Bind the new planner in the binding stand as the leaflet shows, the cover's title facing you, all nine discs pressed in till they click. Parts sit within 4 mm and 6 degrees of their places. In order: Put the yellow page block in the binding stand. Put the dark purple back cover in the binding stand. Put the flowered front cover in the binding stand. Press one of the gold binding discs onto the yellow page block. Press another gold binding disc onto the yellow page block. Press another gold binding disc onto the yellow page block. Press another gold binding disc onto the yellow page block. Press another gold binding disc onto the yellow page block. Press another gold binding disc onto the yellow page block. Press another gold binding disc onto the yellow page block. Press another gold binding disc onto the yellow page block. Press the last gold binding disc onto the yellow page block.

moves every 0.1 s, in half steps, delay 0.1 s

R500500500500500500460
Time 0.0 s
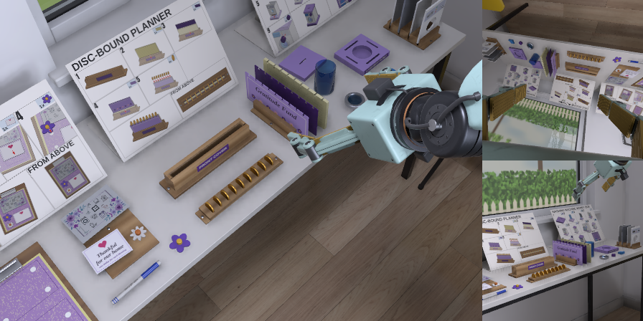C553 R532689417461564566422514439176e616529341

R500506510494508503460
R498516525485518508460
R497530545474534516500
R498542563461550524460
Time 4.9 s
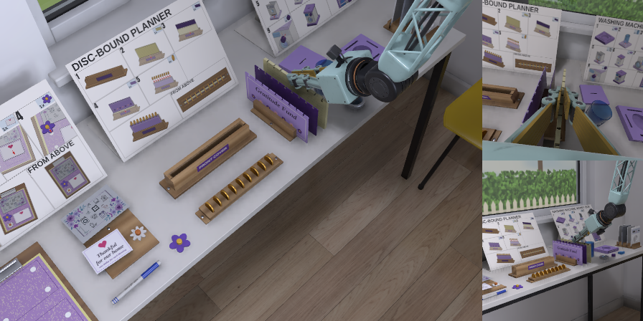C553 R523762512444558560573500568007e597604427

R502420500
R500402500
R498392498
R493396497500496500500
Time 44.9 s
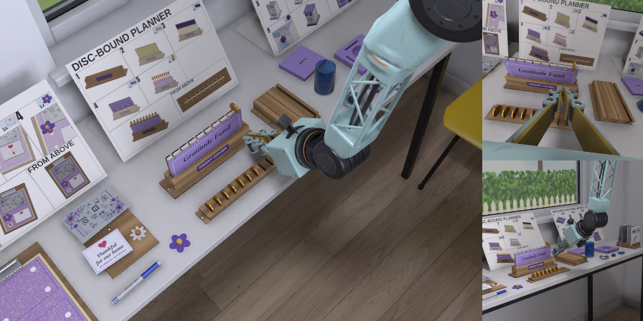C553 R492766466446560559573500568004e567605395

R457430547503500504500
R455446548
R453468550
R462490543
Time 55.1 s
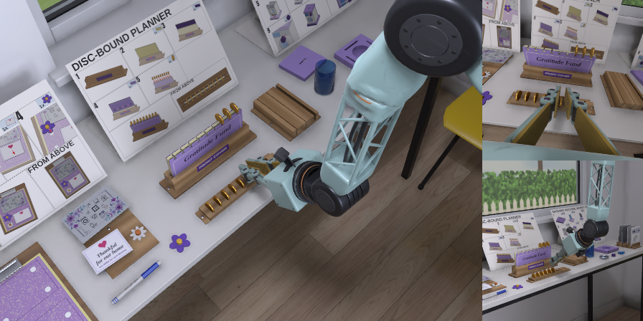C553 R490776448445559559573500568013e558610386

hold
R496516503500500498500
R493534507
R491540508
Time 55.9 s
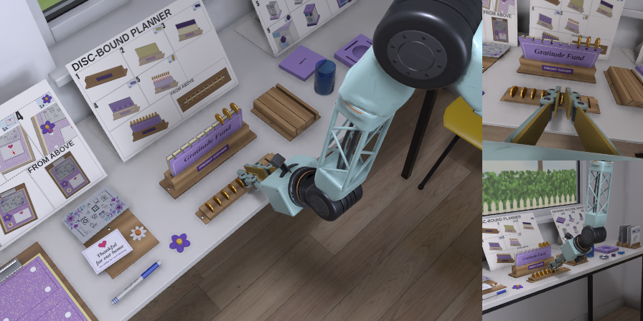C553 R489783449446560559573500568013e556617388

R500502502500500500487
hold
R500502500
R500502500
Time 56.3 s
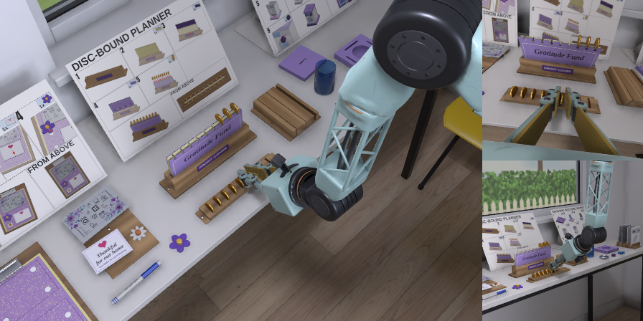C553 R489783449446560559573500568011e556617388

hold
hold
R500498500
R498480502
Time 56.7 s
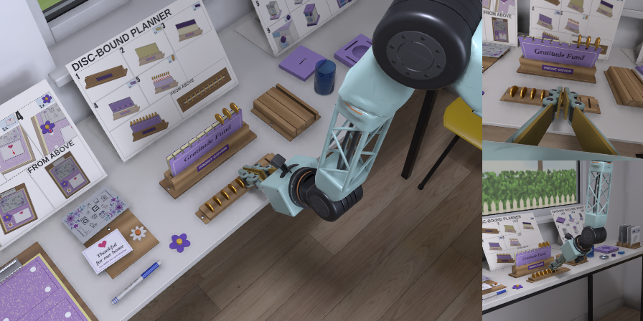C553 R489784449446560559573500568004e556617388

R495458505
R483440519
R469432533500500500500
R461428545
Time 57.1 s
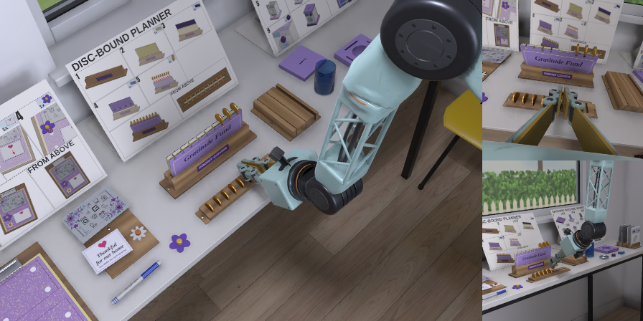C553 R487776451445560559573500568004e558611387

R461424545502500502500
R459426547
R457430547503500504500
R455448548
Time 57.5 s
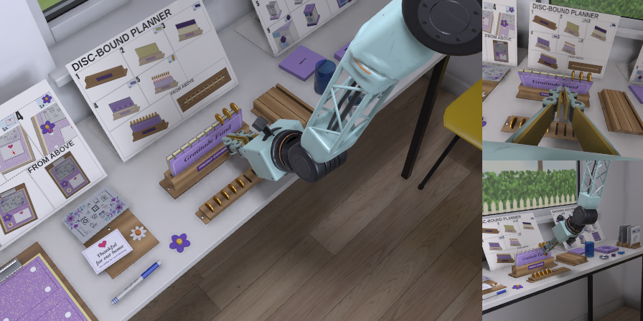C553 R479760461445559559573499568004e563601387

R455468548
R462490541
R473500531
R486504516
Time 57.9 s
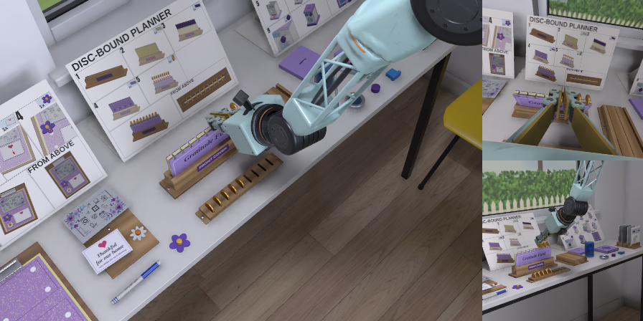C553 R469753470445559559574500568004e565600389

hold
hold
hold
hold
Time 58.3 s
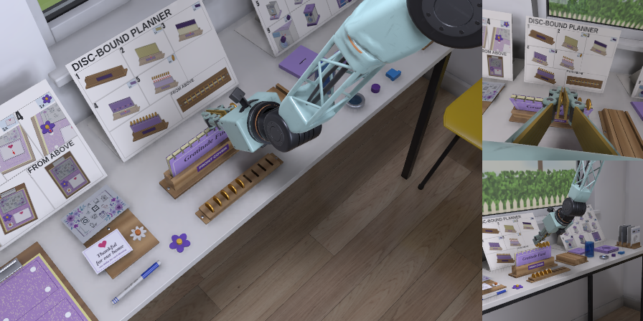C553 R468753472445558560573500568004e564602390

hold
R500506500
R500514500
R500520500
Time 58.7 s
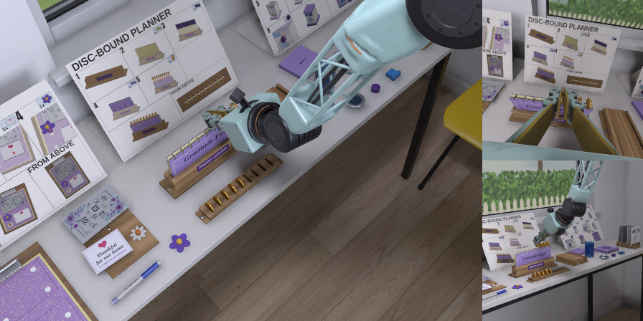C553 R468754472445558560573500568004e564602390

R500522500
R500520500
R500518500
R502520500
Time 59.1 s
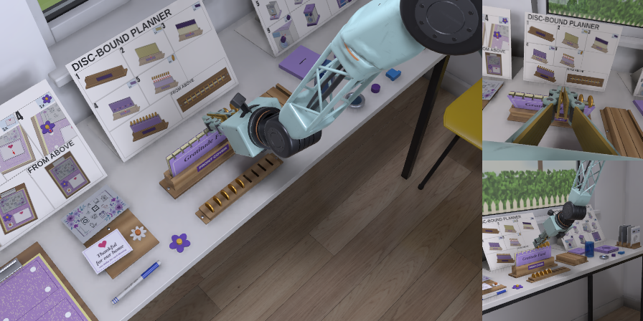C553 R468757472444557560573500568004e563606391

hold
hold
R500512500
R500504500498500498510
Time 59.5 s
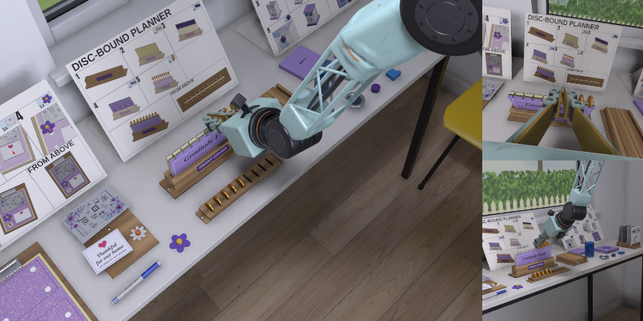C553 R468757472444557560573500568004e563606391

R500502500500500498507
hold
hold
R504500497
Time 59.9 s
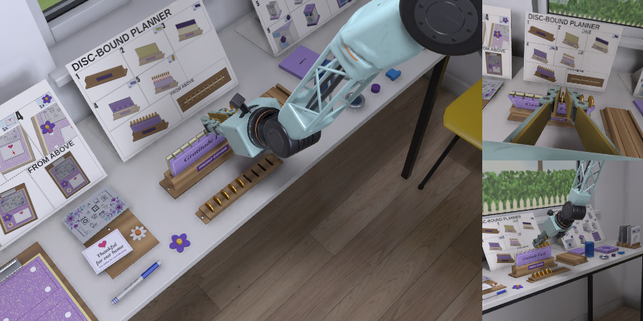C553 R467757472445558560573500568013e563605390

R516494485
R529490469
R540506449498500500500
R540532435498500498500
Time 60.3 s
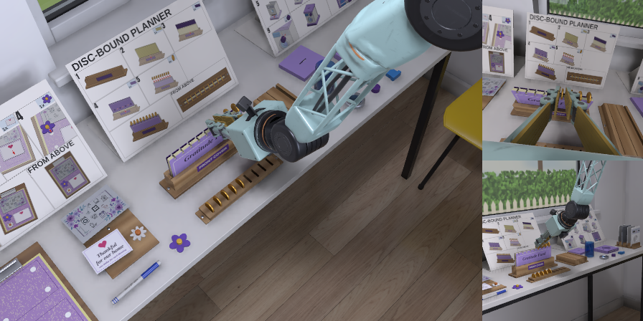C553 R472756468444557560573500568013e564603389

R539556429
R537564429
R535566431498500498500
R532560436497500496500
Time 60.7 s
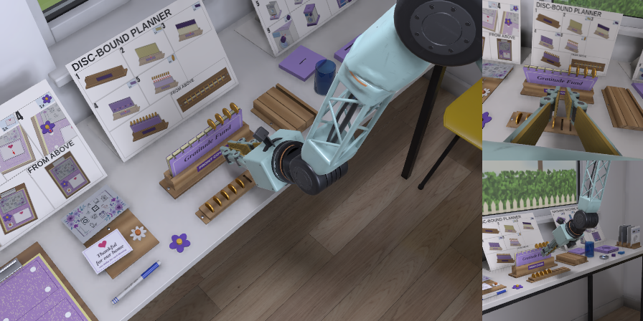C553 R481767453445558559573500568013e560605385

R526546449
R517532467
R510516484
hold
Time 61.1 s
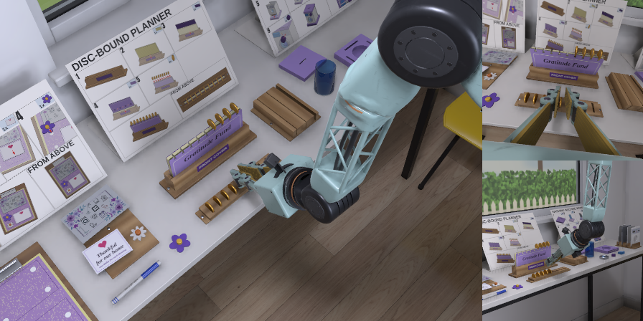C553 R486776444445560559573500568013e555610382

hold
hold
R496516503
R493532507
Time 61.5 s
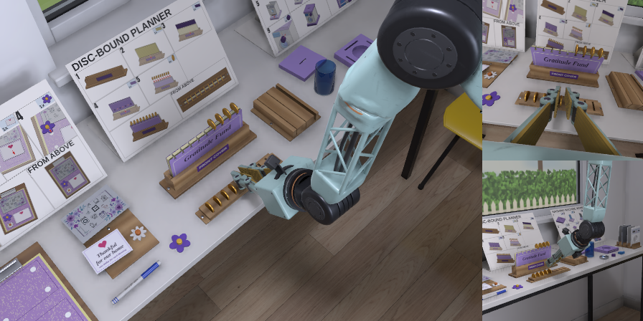C553 R486776443445560559573500568013e555610381

R491540509
R493532507
R496518503
hold
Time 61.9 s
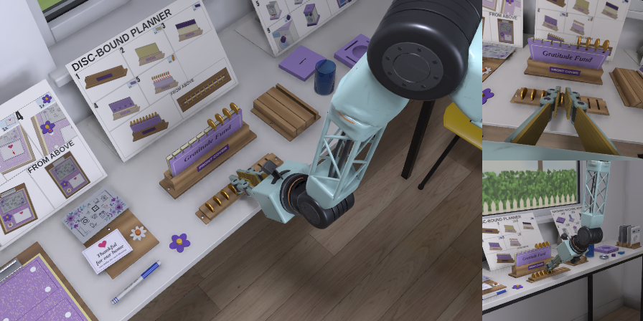C553 R484783445446560559573500568013e553617383

R502502500500500500487
hold
hold
hold
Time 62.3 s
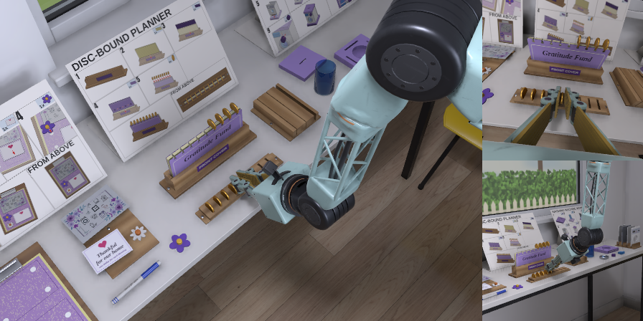C553 R484784445445560559573500568006e553618383

hold
R500502500
R500498500
R498482502
R495460505
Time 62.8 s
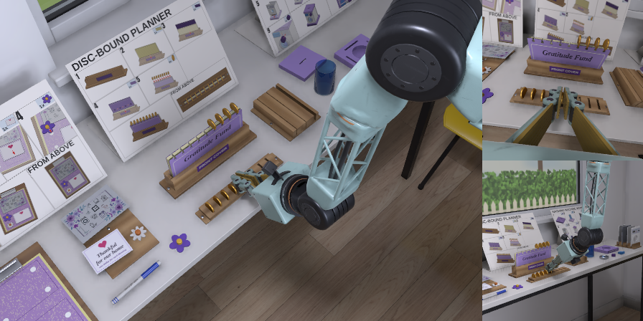C553 R484783445445560559573500568004e553618383

R483440519
R469430533
R461426545500500500500
R459424547502500502500
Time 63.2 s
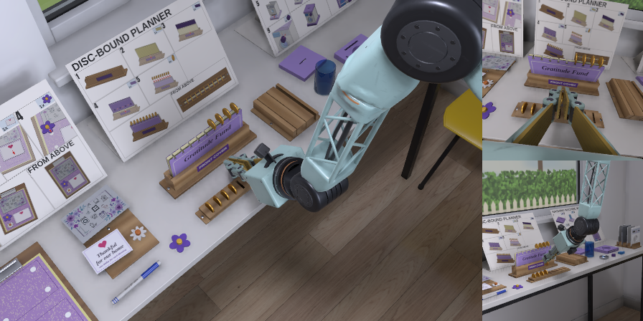C553 R479771450446560559573500568004e556609383

R459426547
R459430545503500504500
R455446548
R453470550
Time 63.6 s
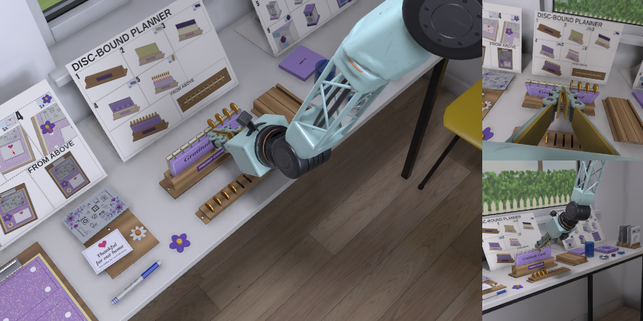C553 R471755460445558560573500568004e561600383

R462492543
R474500528
R488504514
hold
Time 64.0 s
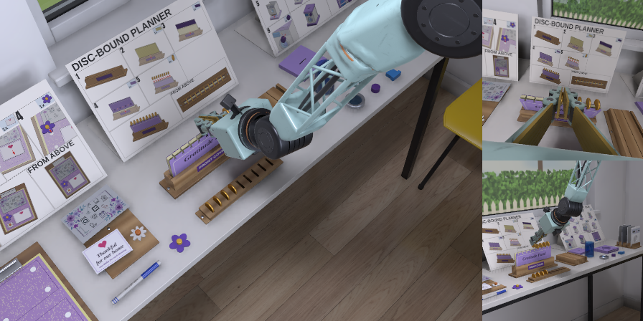C553 R463753468445558560573500568004e562602386

hold
hold
R500506500
R502510500
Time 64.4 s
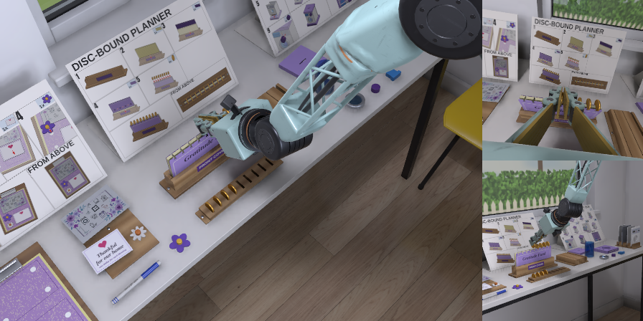C553 R463754468445558560573500568004e562603386

R500518500
R500522500
R500522500
R500518500
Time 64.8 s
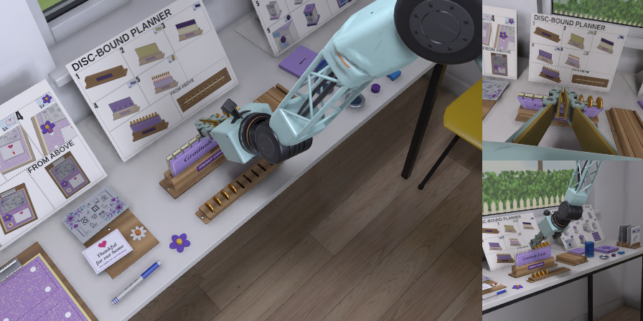C553 R463757468444558560573500568004e561606387

hold
R500518500
hold
hold
R502508500
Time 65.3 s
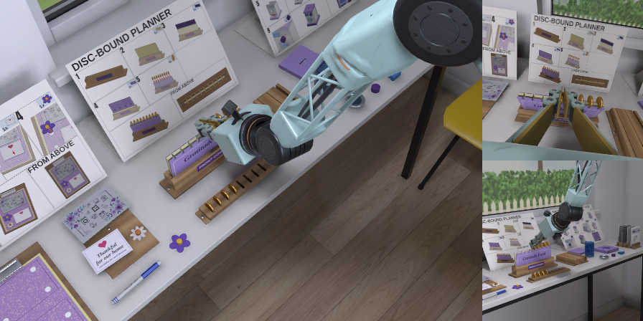C553 R463757468444557560573500568004e560607387

R502502500498500498510
R500500500498500498507
hold
hold
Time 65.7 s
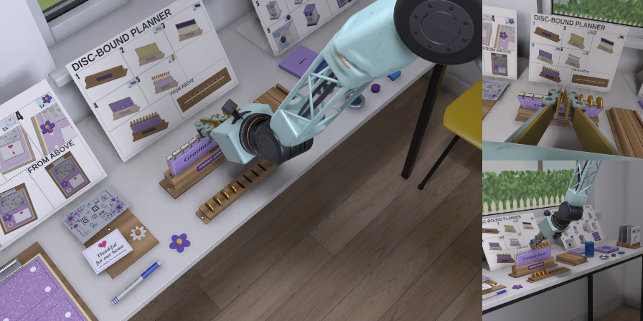C553 R463757468444558560573500568012e561606387

R504498499
R516492485
R529488469
R538506447
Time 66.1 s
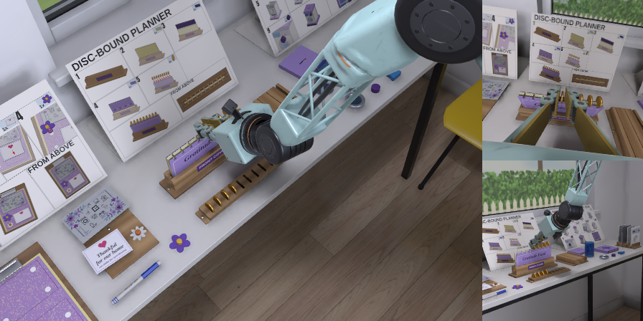C553 R464757467445558560573500568013e561604386

R540534435
R539558429500502498500
R537564429
R535566431498500498500
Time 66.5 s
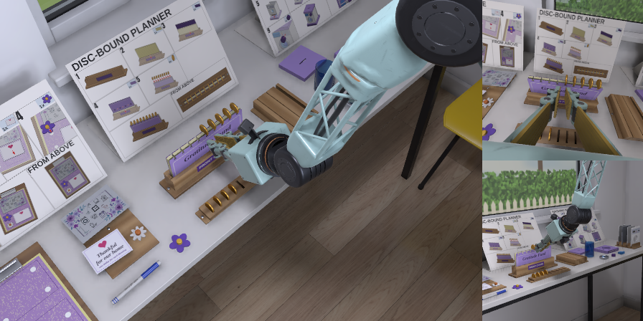C553 R473762454445558559573500568013e559603382

R533562438497500496500
R526548449
R517532465
R510516484
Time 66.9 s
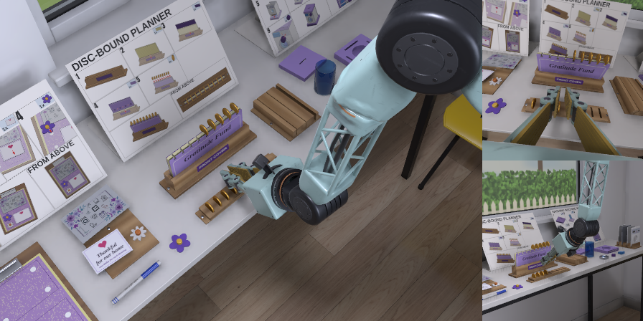C553 R480774441445559559573500568013e553610378

hold
hold
R500500500
R500504500
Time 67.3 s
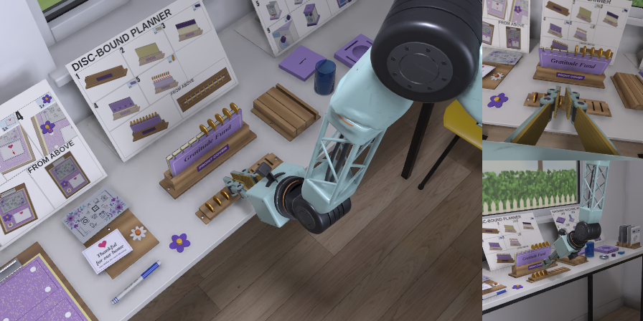C553 R481776439446559559574500568013e552611377

R496518503
R493532507
R491538509
R495530507
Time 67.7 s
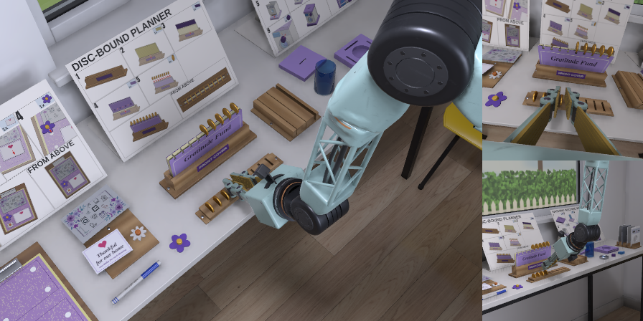C553 R480780440446560559574500568013e551614377

R496518503
hold
hold
R500502500500500500487
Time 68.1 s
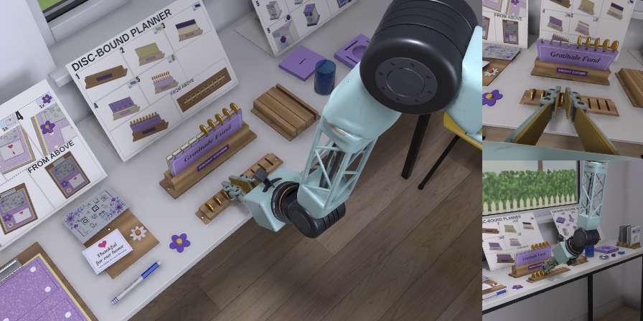C553 R479783441446560559574500568013e550618378

hold
hold
hold
hold
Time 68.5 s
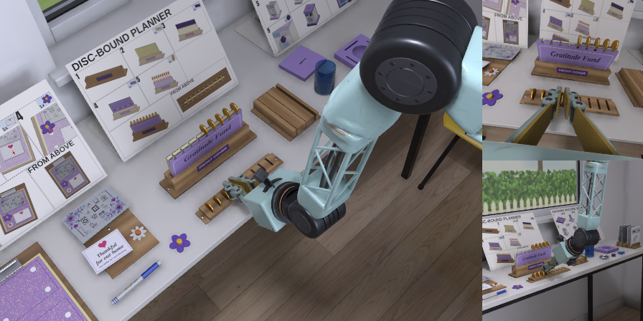C553 R479784441445560559573500568005e550618379

hold
R500498500
R500480502
R495458505
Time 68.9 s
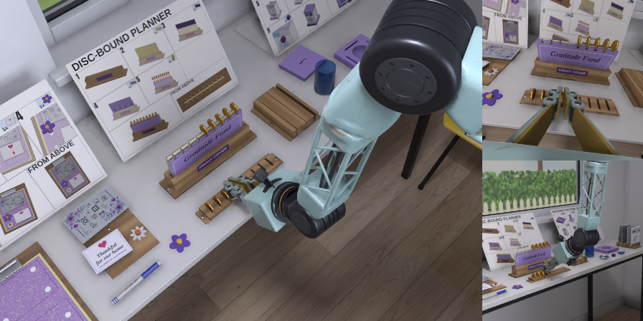C553 R479784441446560559574500568004e550618378

R483440519
R469432533
R461428545500500500500
R461424545502500502500
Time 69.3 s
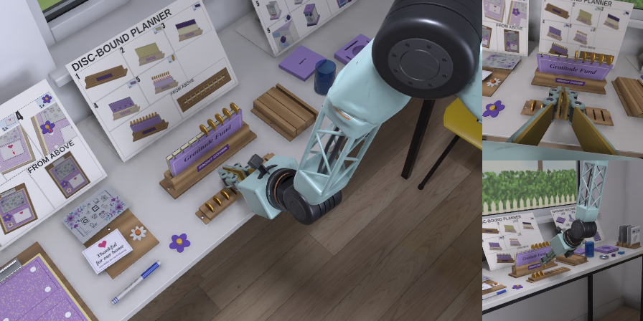C553 R476772444445559559574500568004e554610378

R459426547
R459430547
R455448550502500502500
R455468548
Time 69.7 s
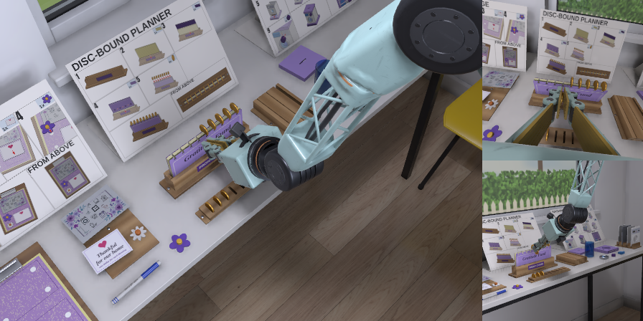C553 R467757454445559560574500568004e559601379

R462490541503500504500
R475502530
R486506516
hold
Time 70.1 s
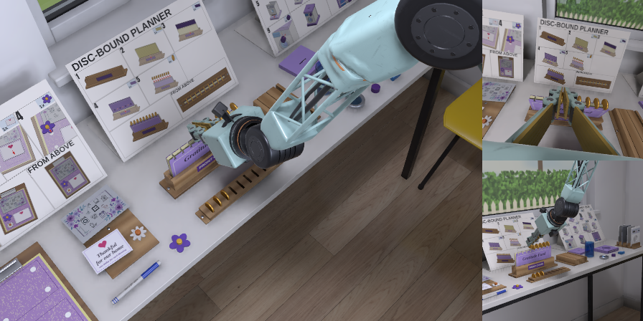C553 R459753463445558560574500567004e559603382

hold
hold
hold
hold
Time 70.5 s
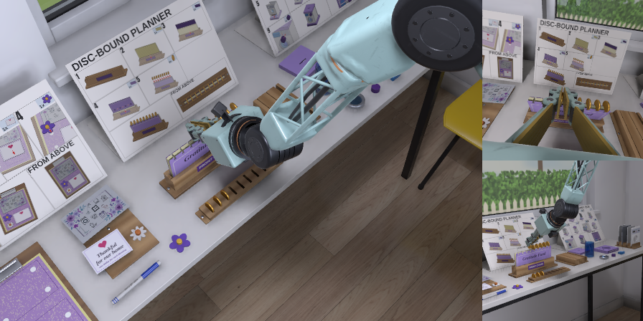C553 R458753464445557561574500568004e559604383

R500506500
R500514500
R500520500
R500524500
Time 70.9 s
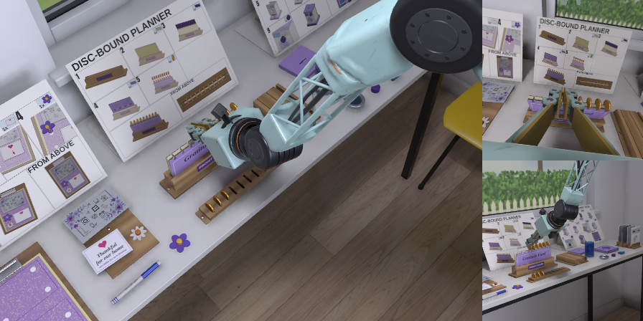C553 R458755464445557560574500568004e558605383

R500524500
R500520500
hold
R502520500
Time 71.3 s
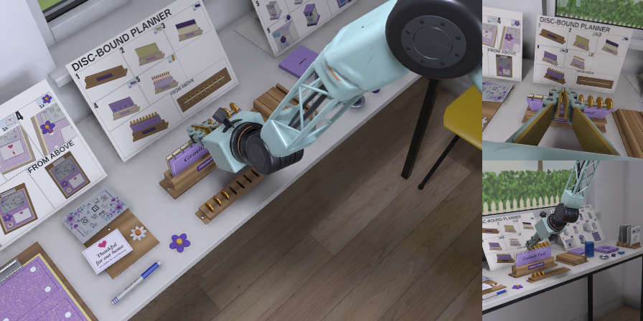C553 R458757464444556561574500568004e557608383

hold
hold
R502512500
R502504500498500498510
R500502500498500498507
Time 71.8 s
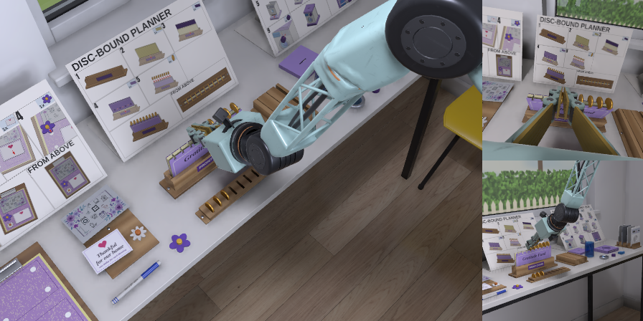C553 R458757464444556561574500568004e557608383

hold
hold
R504500499
R516494485
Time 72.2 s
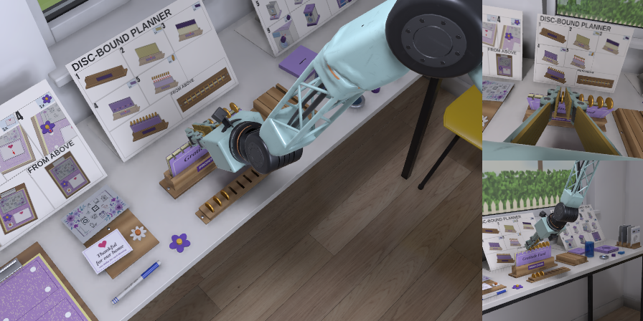C553 R458757463445557561574500568012e558607383

R529490469
R538506449
R540532437498500498500
R539554429
